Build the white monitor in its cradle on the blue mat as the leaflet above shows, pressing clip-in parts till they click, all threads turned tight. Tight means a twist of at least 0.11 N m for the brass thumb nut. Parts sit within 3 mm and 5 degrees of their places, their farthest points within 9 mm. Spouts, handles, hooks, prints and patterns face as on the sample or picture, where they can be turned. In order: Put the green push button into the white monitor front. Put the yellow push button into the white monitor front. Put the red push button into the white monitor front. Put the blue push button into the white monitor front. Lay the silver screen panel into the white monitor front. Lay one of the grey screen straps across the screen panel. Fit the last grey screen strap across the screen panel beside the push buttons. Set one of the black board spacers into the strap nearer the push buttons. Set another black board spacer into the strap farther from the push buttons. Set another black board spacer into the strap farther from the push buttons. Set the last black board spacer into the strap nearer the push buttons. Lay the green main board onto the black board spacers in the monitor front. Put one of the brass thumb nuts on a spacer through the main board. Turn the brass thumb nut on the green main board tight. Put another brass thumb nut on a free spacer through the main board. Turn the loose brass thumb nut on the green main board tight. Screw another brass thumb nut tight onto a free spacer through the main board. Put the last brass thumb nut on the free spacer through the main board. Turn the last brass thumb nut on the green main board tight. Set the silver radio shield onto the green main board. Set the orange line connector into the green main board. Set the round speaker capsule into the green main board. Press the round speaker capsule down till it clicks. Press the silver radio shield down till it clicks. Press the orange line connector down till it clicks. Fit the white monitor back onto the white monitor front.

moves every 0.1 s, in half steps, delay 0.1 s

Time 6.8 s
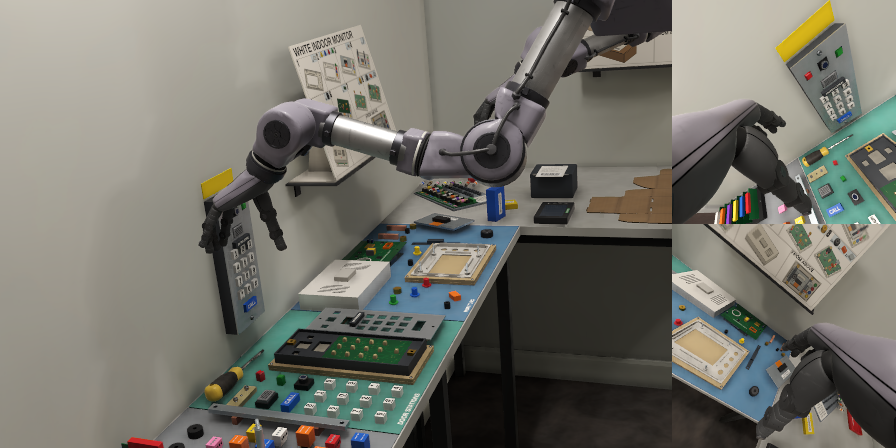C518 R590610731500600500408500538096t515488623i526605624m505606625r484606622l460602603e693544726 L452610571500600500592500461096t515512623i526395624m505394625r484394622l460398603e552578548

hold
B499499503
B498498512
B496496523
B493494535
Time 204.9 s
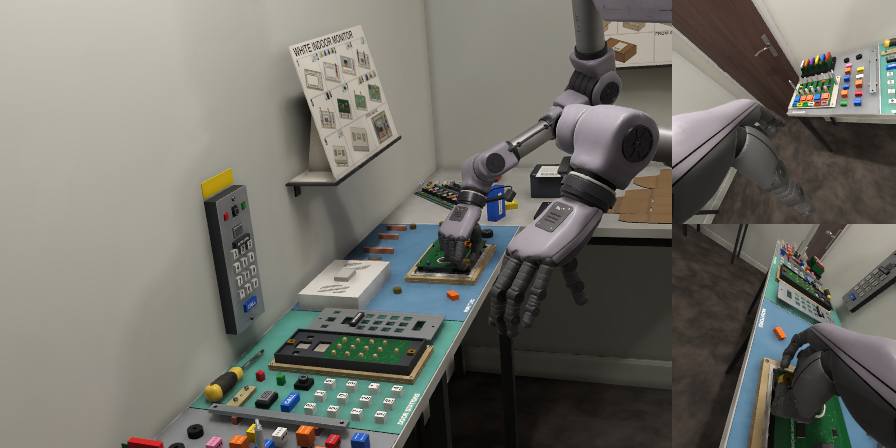C518 R557673676500600500433500425009t516529609i522563610m505543575r489540566l473538559e641585710 L551610478500600500593500536096t515512623i526395624m505394625r484394622l460398603e639578530

R504500536t500501500
R480500518t499499500
R467500512
R463496527
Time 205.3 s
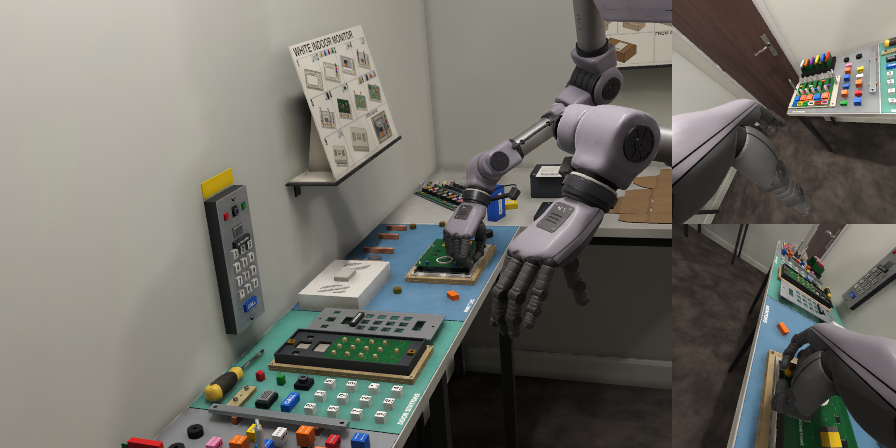C518 R558673680501600499433500425007t516531608i522562609m505543575r489540566l473538559e639584715 L552610477500600500593500536096t515512623i526395624m505394625r484394622l460398603e639578530

R467498508
R477502473
R495500462
R518498482
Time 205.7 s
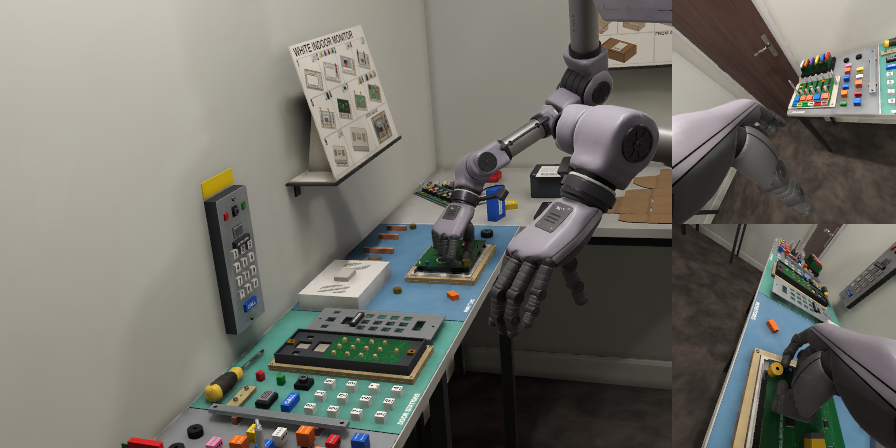C518 R551673679500600500433500425008t515530608i522563610m505543575r489540566l473538559e635586712 L551610478500600500593500536096t515512623i526395624m505394625r484394622l460398603e639578530

R533500486
R532502478
R528502497
R526500529t502503499
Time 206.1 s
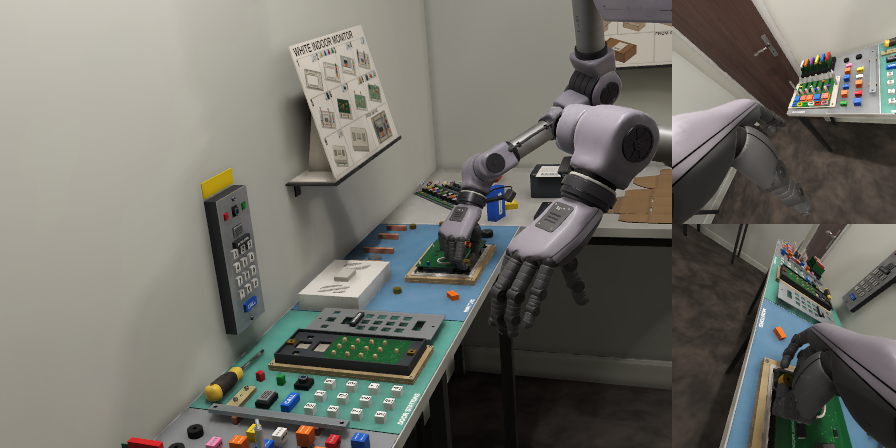C518 R557673676500600500433500425010t515529609i522563610m505543575r489540566l473538559e641585710 L551610478500600500593500536096t515512623i526395624m505394625r484394622l460398603e639578530

R506500536t500501500
R480500518
R467500512
R461496525
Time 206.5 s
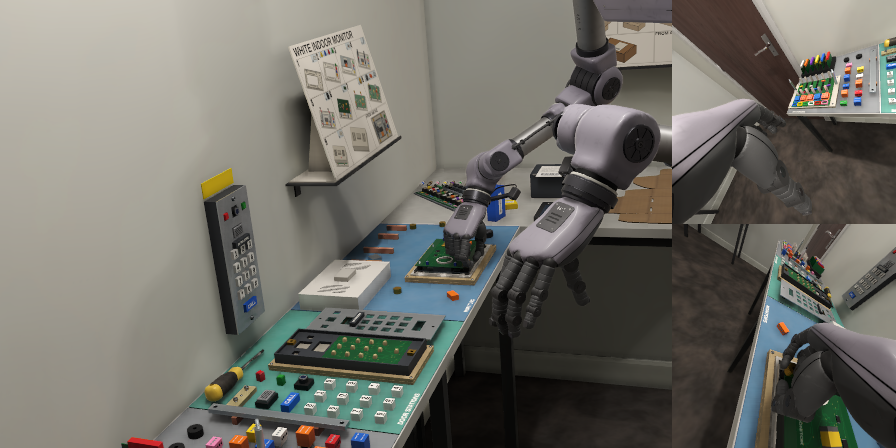C518 R558673680501600499433500425007t516530608i522561609m505543575r489540566l473538559e639583714 L552610477500600500593500536096t515512623i526395624m505394625r484394622l460398603e639578530

R459498513
R473502477
R497502462
R518498482
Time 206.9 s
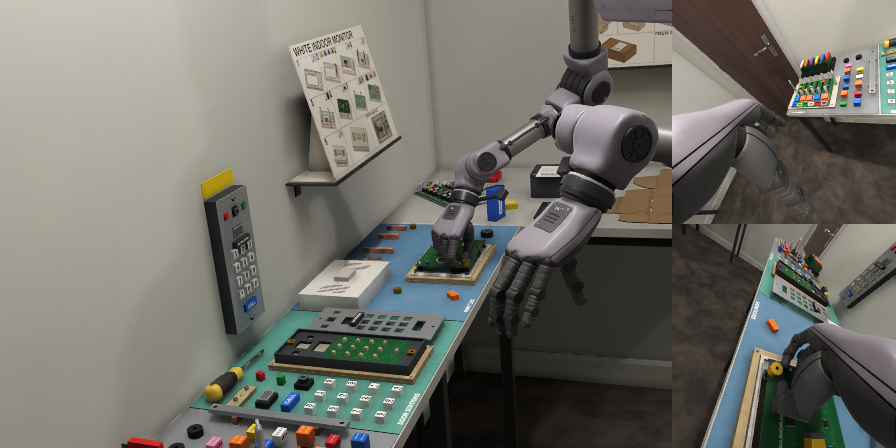C518 R551673679500600500433500425008t515530609i522563610m505543575r489540566l473538559e635586711 L551610478500600500593500536096t515512623i526395624m505394625r484394622l460398603e639578530

R533500488
R532502478t503501499
R528500497t503502499
R525500527
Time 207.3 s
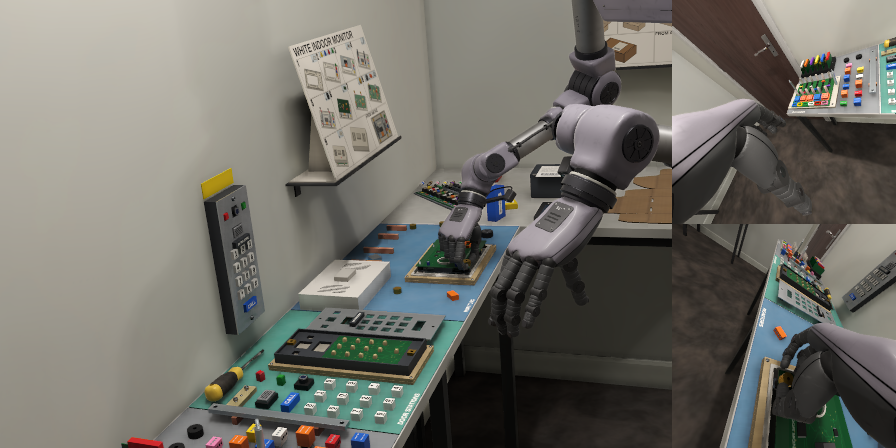C518 R557673676500600500433500425010t515529609i522563610m505543575r489540566l473538559e641585710 L551610478500600500593500536096t515512623i526395624m505394625r484394622l460398603e639578530

R504500536
R480500518
R467500514t499500500
R461496525
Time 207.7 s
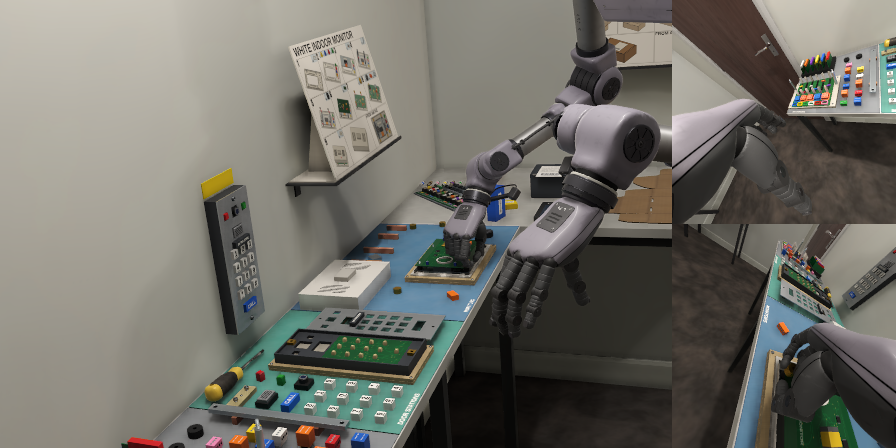C518 R558673680501600499433500425007t516530608i522562609m505543575r489540566l473538559e639583714 L552610477500600500593500536096t515512623i526395624m505394625r484394622l460398603e639578530

R457498513
R473502477
R497500462
R518498482
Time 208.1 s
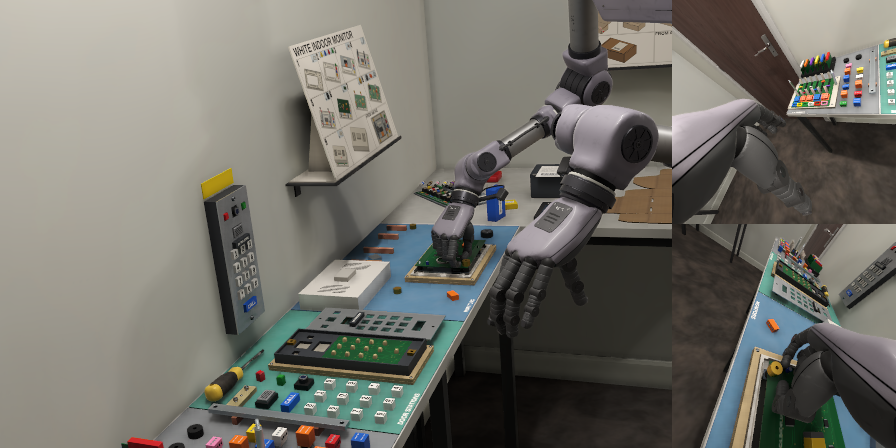C518 R551673679500600500433500425008t515530608i522563610m505543575r489540566l473538559e635586712 L551610478500600500593500536096t515512623i526395624m505394625r484394622l460398603e639578530

R533500486
R531502476t503501500
R528500497
R526500529t502503499
